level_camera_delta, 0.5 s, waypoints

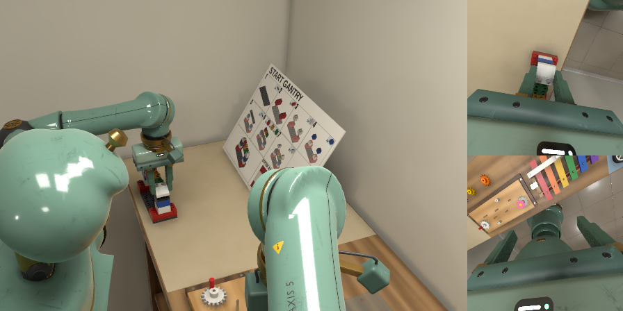R 62 502 366, 0 100 0, 10 0 -99, 110. L -170 721 978, 1 100 0, -92 1 -38, 30. Base. Camera 821, 1 54 84, 100 -1 0

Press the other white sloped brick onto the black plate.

R500500500 L500504505500500501471 B500500500
